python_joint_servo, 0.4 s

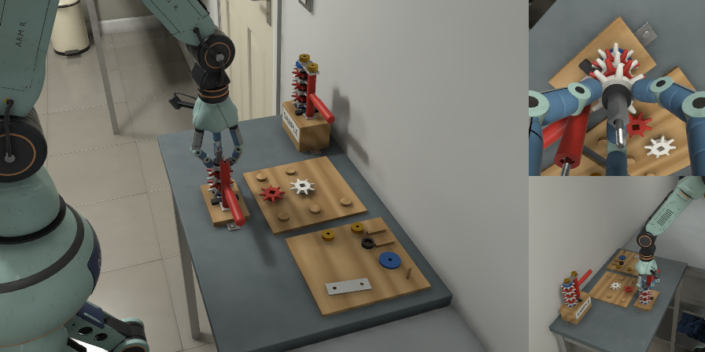R joints -10 9 129 0 33 -11, 345 69 111, 1 3 -100, 94 35 2, 29, tips 0 -22 147, 19 12 147, -20 11 147. Torso joints 274. Base. Camera 172 -846 771, 23 76 -61, 96 -29 0
arm.servo_j([-0.172, 0.160, 2.244, 0.004, 0.583, -0.192])
arm.gripper.move(0.029)
arm.move_thumb(0.000, -0.022, 0.147)
arm.move_index(0.019, 0.012, 0.147)
arm.move_middle(-0.020, 0.011, 0.147)
torso.move(0.274)
base.move(0.000, 0.000, 0.000)

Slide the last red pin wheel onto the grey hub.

arm.servo_j([-0.171, 0.107, 2.221, 0.004, 0.658, -0.193])
arm.gripper.move(0.055)
arm.move_thumb(0.000, -0.036, 0.147)
arm.move_index(0.032, 0.019, 0.147)
arm.move_middle(-0.032, 0.018, 0.147)
